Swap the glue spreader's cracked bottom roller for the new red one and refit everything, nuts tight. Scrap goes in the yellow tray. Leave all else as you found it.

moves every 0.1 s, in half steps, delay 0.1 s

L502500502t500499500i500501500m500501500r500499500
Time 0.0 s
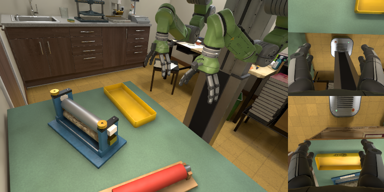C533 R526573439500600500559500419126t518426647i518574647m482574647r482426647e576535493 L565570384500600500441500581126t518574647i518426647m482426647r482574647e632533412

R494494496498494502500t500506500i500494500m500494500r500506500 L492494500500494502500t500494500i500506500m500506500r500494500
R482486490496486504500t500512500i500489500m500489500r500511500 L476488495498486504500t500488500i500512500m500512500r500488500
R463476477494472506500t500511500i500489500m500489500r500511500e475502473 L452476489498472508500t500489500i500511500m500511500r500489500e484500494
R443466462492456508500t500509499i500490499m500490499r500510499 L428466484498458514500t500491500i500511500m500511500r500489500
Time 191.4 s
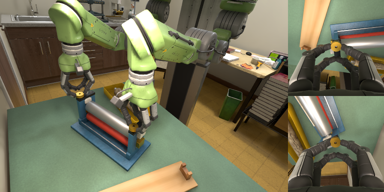C533 R448574370496600506410499456021t518481647i518518646m482506642r482494642e485538431 L504574333505600505434500575021t518519646i518481646m482495642r482506642e553524387

R508498508500524500500m500491495 L506498502500526500500
R504498506500504500500
hold
R504498506t501515494i500480492m500493497r500507497
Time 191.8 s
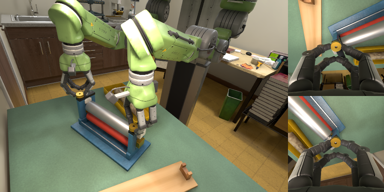C533 R449574371499600507403500475021t518481647i518518646m482506642r482494642e486536431 L505574333506600504450500587021t518518646i518481646m482495642r482506642e553522387

Rt500512496i500483494m500494497r500506497 L504498504500498500500t500486495i500520492m500509496r500491496
R504498506500496500500t500504499i500494498m500498499r500502499 L504498504500494500500t500495499i500507498m500503499r500497499
R502498504500486500500t500499500i500501500m500501500r500499500 L502498506500484500500t500501500i500499500m500499500r500501500
R498498502500448500500t500499500i500501500m500501500r500499500 L498498510500448500500t500501500i500499500m500499500r500501500e494522494
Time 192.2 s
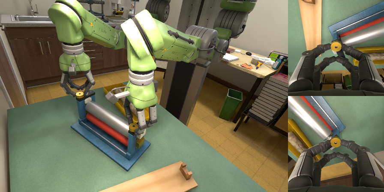C533 R449574371499600506404500473023t518480647i518519646m482507642r482494642e486536431 L505574333506600504448500585023t518519647i518481647m482494643r482506643e553522387

R492498500500410502500t500498500i500501500m500501500r500498500 L494500514500410500500t500502500i500499500m500499500r500502500e494530494
R492498496500392502500t500498500i500501500m500502500r500498500 L490500512500390500500i500499500m500498500r500502500
R494496492500388500500t500495500i500504500m500508501r500492501 L488498510500386500500t500505500i500495500m500492501r500508501
R496498490500388500500t500497500i500505500m500513503r500487503e498496498 L488498506500386500500t500505500i500496500m500487503r500513503e496518494
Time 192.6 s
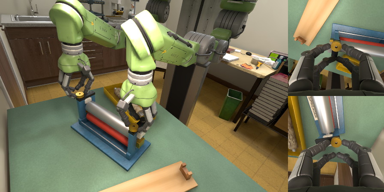C533 R447574370495600505431500427028t518478647i518522647m482508643r482492642e486536432 L503574334503600506411500546027t518521647i518479647m482492643r482508643e553527387

R496498488500388500500i500505500m500513503r500487503 L488498504500388500500m500487503r500513503
R500498488500386500500i500501500m500509503r500491503 L488496500500388500500t500500499m500490503r500509503e496514494
R504496488500388500500i500499500m500506502r500495502 L488498498500388500500t500499500m500494501r500505501e496516494
R508498490500388500500m500503501r500497501 L490498494498388500500r500503501
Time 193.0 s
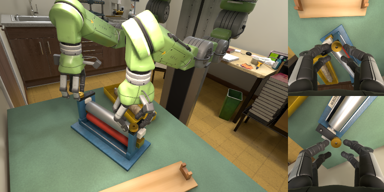C533 R446574366493600500508500400036t518475647i518527647m482521646r482479646e486534432 L500574334498600507406500466035t518526647i518475647m482479646r482522646e552531386

R510500492500388500500m500502500r500498500 L492498492498386500500m500498500r500502500
R512496492498388500500 L494496490500386500500
R516496494498388500500 L496498490500388500500
R518498498500386500500 L500498488500388500500
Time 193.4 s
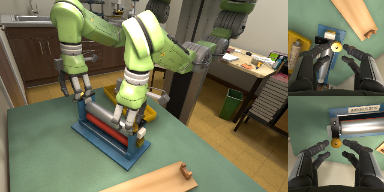C533 R448574363496600494584500446034t518475647i518525647m482525647r482476646e486533432 L497574332494600502472500404034t518525647i518475647m482475646r482524646e551536385

R518500500500386500500 L504498488500388500500
R518498502500388500500 L508498488500386500500
R518498506500388500500e502454504 L510498490500386500500e498504498
R516498510500388500500e502462504 L514498492500388500500e498502498
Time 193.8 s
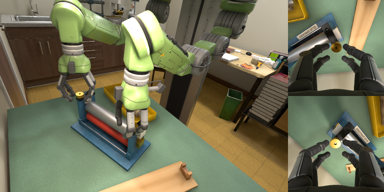C533 R451574362502600494597500526034t518475647i518525647m482525647r482475646e487530433 L498574328494600497552500414034t518525647i518475647m482475646r482525646e550538384

R514496514500388500500e498486500 L516498494500388500500e498500498
R512498516500388500500e496500496 L518498496500388500500e498498496
R510498516500388500500e498494498 L518496498498388500500e498498498
R508498518500386500500e498494498 L518498502498388500500e498498498
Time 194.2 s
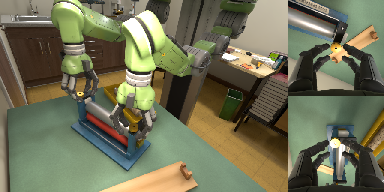C533 R454574365506600497546500589034t518475647i518525647m482525647r482475646e487525434 L500574326498600494598500480034t518525647i518475647m482475646r482525646e550539384

R505498520500386500500e498496498 L518498506500388500500e498500498
R501498520500388500500e498496496 L520498511500386500500e498496496
R498498518500388500500e498494498 L518496512500386500500e500496498
R494498516500386500500e496494496 L514496516500388500500e500494498
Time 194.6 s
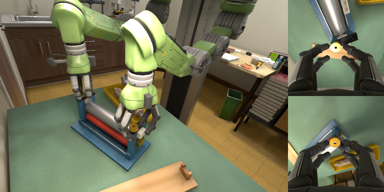C533 R454574368506600502466500594034t518475647i518525647m482525647r482475646e487525434 L504574327504600494581500559034t518525647i518475647m482475646r482525646e550540384

R492500516500386500500 L514498518500388500500
R490498514500388500500e498496496 L509496520500388500500
R490498512500396500500 L507498520500396500500
R494498508500432500500 L506498514500434500500
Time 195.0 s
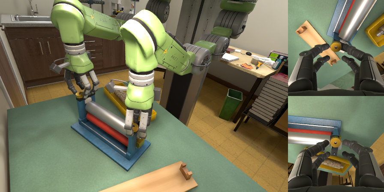C533 R452574371502600506408500540034t518475647i518525647m482525647r482475646e487523434 L505574330507600499512500599034t518525647i518475647m482475646r482525646e551537385

L506500508500474500500
R502498502500496500500 L504498504
hold
hold
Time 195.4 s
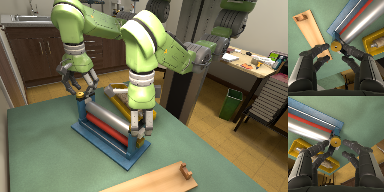C533 R451574371501600507402500520034t518475647i518525647m482525647r482475646e487522434 L506575331507600500492500600034t518525647i518475647m482475646r482525646e551536385

R502498504500502500500t500504500i500497500m500497500r500502500 L504496504500504500500t500497500i500504500m500502500r500498500
R502498504500506500500t500506500i500495500m500495500r500505500 L504496504500506500500t500495500i500506500m500504500r500495500
R504498504500512500500t500506500i500495500m500495500 L504498504500510500500t500495500
R506498502500522500500t500505500i500495500m500495500r500505500 L502498502500522500500t500495500i500506500m500504500r500495500
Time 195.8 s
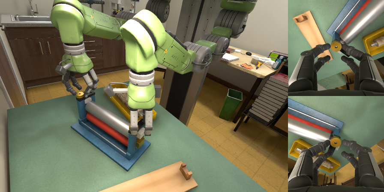C533 R451574371502600507403500523027t518479647i518522647m482522647r482478646e487522434 L506574330507600500495500600027t518521647i518479647m482478646r482522646e551536385

R510498500500552500500t500502499i500498500m500498500r500502500 L502498498500556500500i500501499m500504500r500496500
R512498498500584500500t500511496i500486495m500487496r500513496 L500498492500590500500t500500499i500501499m500504500
R512498496500602500500t500519491i500473488m500476489r500524489e494534492 L498498490500608500500t500487495i500520492m500516494r500484494
R510498494500604502500t500522490i500469485m500474487r500526487e494532492 L494496490500612500500t500477489i500536482m500529485r500470484
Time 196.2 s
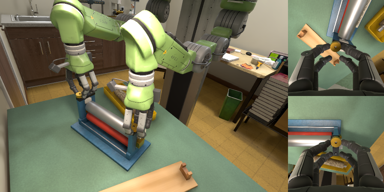C533 R453574370505600506422500563023t518481647i518520647m482513645r482487644e487524434 L505574329507600497542500591025t519520647i518479647m482483646r482517646e551536385

R508498492500604502500t500520491i500474488m500487493r500513493e496518494 L492496494500612500500t500473487i500540478m500531482r500468481
R506496492498604500500t501517493i500477491m500492497r500507497 L490496496500612502500t500477489i500535482m500517491r500482490
R504496492498604500500t501515494i500480492m500494498r500505498 L488496500500612502500t500480491i500532485m500513494r500487493
R500496492500604500500t501514494i500481492m500496498r500504498 L486496504500612500500t500482492i500528487m500510495r500490495
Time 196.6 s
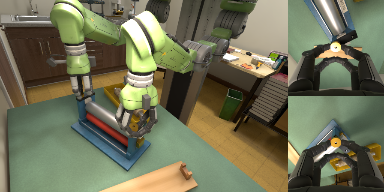C533 R455574367507600501488500599021t518482647i518519646m482506642r482494641e487530433 L503575326502600494595500531021t519517646i518480646m482494641r482505641e551535385

R496496492500604500500t500514495i500483493m500497498r500503499 L486496506498612500500t500484493i500526489m500508496r500492496
R494496492500604500500t500513495r500503499 L488496510500612500500t500485494i500525490m500507497r500493497
R492496494500606502500i500484494m500497499r500502499 L490496514500610500500t500486495i500524491m500506498r500494498
R490498496500606502500 L492496516500610500500i500523491m500505498
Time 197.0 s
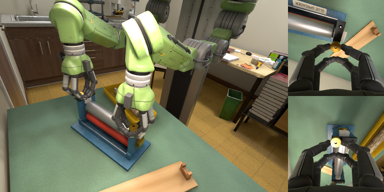C533 R454574364506600496552500586022t518481647i518519646m482506642r482494642e486535432 L500575326497600494592500461022t519518646i518480647m482494641r482505641e552533386

R490496500500604500500m500497499 L494496518500612500500t500487495i500522491r500495498
R488496502500604500500 L495496520500612500500t500487495i500520492m500503498r500497498
R486496506500604500500e496502496 L499496522500612500500t500488496i500518493m500502499r500498499e504458502
R488496508500604500500e496504498 L503496522500612500500t500489496i500517494m500501500r500499499e502466500
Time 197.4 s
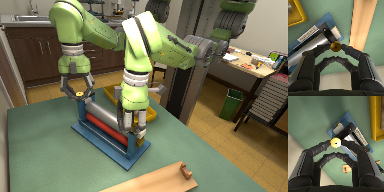C533 R451574362501600493599500516022t518481647i518519646m482506642r482493642e486537431 L497575329493600498524500403022t518518646i518480647m482493642r482506642e552530386

R488496510500604500500e498500498 L507498522500612500500m500501500e500488496
R490496514500604500500e498498496 L509496520500612500500t500489496m500501500r500499500e496496494
R492496516502604500500e498496498 L512496518500610500500m500501500r500499500e496492494
R492498518502606500500e498492496 L514498518500612500500e496494494
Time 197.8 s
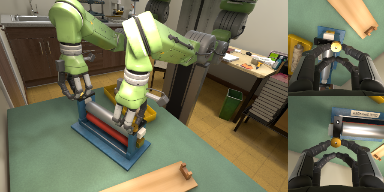C533 R448574363496600494583499443022t518481647i518519646m482506642r482493642e485539431 L497575332494600504446500416022t519519647i518481647m482492642r482507642e553526387

R496496518500604500500e500498498 L518498516500612500500i500515494e498492496
R497496520500604500500e500498498 L518498512500612500500t499489496i500514495m500500499r500499500e496494494
R501498522500604500500e500498498 L520498509500612500500t499489496e496492496
R503496522502606500500e500494500 L520498505500614500500e496494494
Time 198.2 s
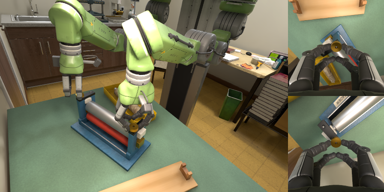C533 R446574366493600498520499402022t518482646i518520646m482506642r482493642e485539431 L500575334499600507402500482023t519520647i518481647m482492642r482507643e553525387

R505496520502604500500e498492498 L520498501500614500500e496496496
R506498518500604500500e500492496 L518498498500612500500t499488495i501516494m500502499r500498498e496496496
R506498518500604502500t501511496i499483494m500498499 L516498494500612500500t499486495i501517494m500504499r500497498e496490496
R510498518500598500500 L512498492500606500500i501517494r500497498e496494496
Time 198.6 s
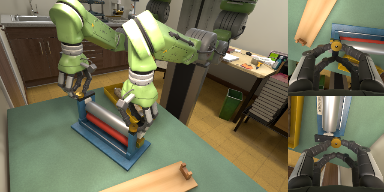C533 R447574369494600503447500415022t518482646i518520646m482506642r482493642e485539430 L504574334504600506420500559022t519520647i518482646m482492642r482506642e553525387

R510498512500564500500 L508498494500568500500t500485494i501519492m500505498r500496498
L502498498498526500500t500487495i501519493
Li501518493m500503499r500497499
Rt500510496i499483493r500501499 Lt499488495m500502499r500498499
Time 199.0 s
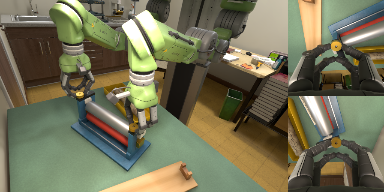C533 R448574370496600505419500441022t518482646i518520646m482507642r482493642e486538431 L505575333506600504450500586022t519519647i518481647m482493642r482506642e553524387

Ri499483494m500499500r500501500 Li501517494m500502500
Ri499484494 Li501516494m500501500
Rt500512496i499482493m500497499r500503499 Li501517493m500502499
Lt500487495i501518493m500503498
hold
Li501518493m500504499r500496499
Rt500506498i500491497m500499499r500501499 Lt500493498i500510497m500502500r500498499
Rt500500499i500499500m500500501r500500501 Lt499500500i500501500m500500501r500500499
Rt500499500i500501500m500501500r500499500 Lt500501500i500499500m500499500r500501500
Rt500499500i500501500m500502500r500498500 Lt500501500i500499500m500498500r500502500
Rt500498500i500502500m500502500r500498500 Lt500502499i500498499m500497499r500502500
R502496506t500498500i500503500m500503500r500497500 Lt500503500i500498500m500497500r500503501
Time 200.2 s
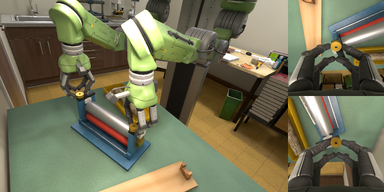C533 R448574370496600505420500441026t518480647i518522646m482508643r482491642e485538431 L505574333506600503449500586026t518521647i518479647m482491642r482508642e553524387

R504488506t500491500i500508500m500514502r500487502 L502494504t500508500i500492500m500487503r500514503
R504474506500496500500t501487500i500513500m500521503r500479503 L502484504t500513500i500488500m500480504r500522504
R510468506498474500500t501485500i500516500m500524503r500476503 L502476506500494502500t500514500i500485500m500477503r500524503
R516470506494442498500t500491500i500510500m500518502 L502470508498482504500t500509500m500483502r500518502
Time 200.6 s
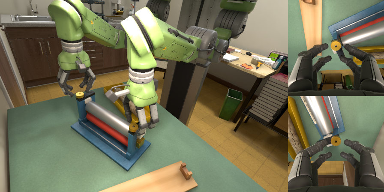C533 R447571370495600505421500438047t518469647i518531647m482523645r482476645e486536431 L505572333506600503449500586046t518532647i518470647m482476645r482524645e553523387

R522482507492416500500t500496500i500504500r500490501 L502476512494468506500i500494500m500490501
R522490507492402502500 L500484518490450510500m500495500
R524498507494398506500m500502500 L497496522492440512500r500502500
R524498507494398508500 L497498522492436514500
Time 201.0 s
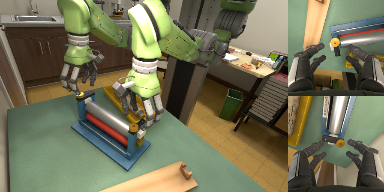C533 R451568370494600498464496407060t518462647i518538647m482537646r482463646e488537434 L504569335501600500431501572060t518538647i518462647m482463647r482537647e555526390

R524500507494398510500r500499500 L495500522494436516500
R522500505494396512500 L495500522496436518500
R522500505494396516500 L497500520498436518500
R522498505494398518500 L497500520498436518500
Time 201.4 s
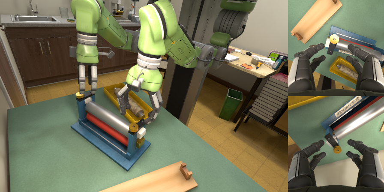C533 R456568370492599486547491412060t518462647i518538647m482537646r482462646e492541440 L503569339489599492404492528060t518538647i518462647m482462646r482537647e558537395

R524498505495400520500 L495500522499436520500
R524500505495400524500 L495500522501436522500
R522500505495400526500 L495500522503438522500
R522500505495400530500 L495500522505438524500
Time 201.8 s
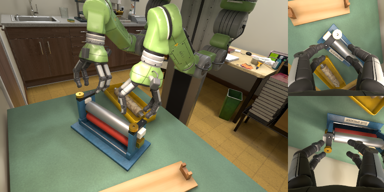C533 R460568371491597477591499459060t518462647i518538647m482538646r482462646e496546445 L502569342481597486403479487060t518538647i518462647m482462646r482538647e560548399

R522500503497400532500e510514512 L495500520507438526500e512536516
R522500503497402534500 L495502520507440526500
R522504505497404536500 L496508518509446524500
R520510505497408538500 L498516516509454522500
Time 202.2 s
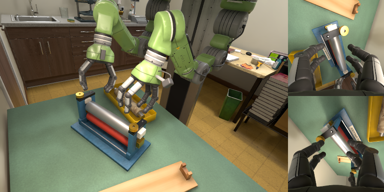C533 R464568370489594467593521530060t518462647i518538647m482538646r482462646e500550450 L500569346471593479424464446060t518538647i518462647m482462646r482538647e563556403

R516518504497424532500 L500522510508466516500
R510524502497450522500 L500520504504480510500
R504522502500474512500 L500514502502490504500
hold
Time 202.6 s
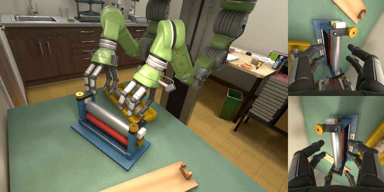C533 R468573371488591459555540573060t518462647i518538647m482538646r482462646e503556456 L499573348465590476446459426060t518538647i518462647m482462646r482538647e565564405

hold
hold
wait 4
R500500500 L500500500
L500500498
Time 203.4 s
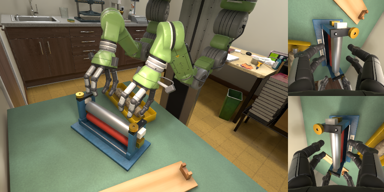C533 R468573371488591459553540574060t518462647i518538647m482538646r482462646e503557456 L499574348465591476447460426060t518538647i518462647m482462646r482538647e565565406

R500498500
hold
hold
R500514496 L494512498
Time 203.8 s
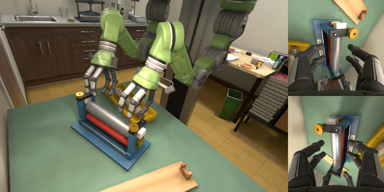C533 R467573370488591459553540574060t518462647i518538647m482538646r482462646e503556456 L499574348465591476447460426060t518538647i518462647m482462646r482538647e565565405

R498528488 L488528494
R496540482 L484540490
R495544480 L482544488
R495542480498500502500 L484542490
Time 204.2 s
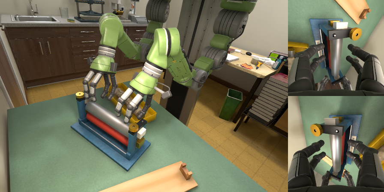C533 R467579368488591460553540574060t518462647i518538647m482538646r482462646e503558455 L497579346466591476447460426060t518538647i518462647m482462646r482538647e564566405

R496538484 L486536492
R498530488 L490530494
R498524490 L492526496
R498514494 L496514498
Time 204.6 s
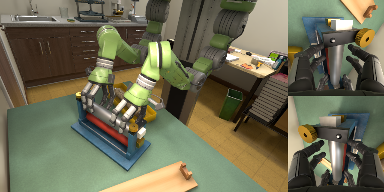C533 R465587364488590459553541574060t518462647i518538647m482538646r482462646e503561454 L493588344466591476447460426060t518538647i518462647m482462646r482538647e564569405

R500506500
L502498500
hold
Rt500503500i500497500m500497500r500503500 Lt500497500i500503500m500503500r500497500
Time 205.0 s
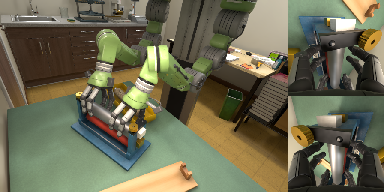C533 R465590363488590459553541574060t518462647i518538647m482538646r482462646e503562454 L493590343465591476447460426060t518538647i518462647m482462646r482538647e564569405

Rt500509500i500492500m500492500r500508500 Lt500492500i500509500m500508500r500492500
Rt500512500i500488500m500488500r500512500 Lt500488500i500512500m500512500r500488500
Rt500512500i500488500m500488500r500512500 Lt500488500i500513500m500512500r500488500
Rt500512500i500488500m500488500r500512500 Lt500488500i500513499m500512500r500488500
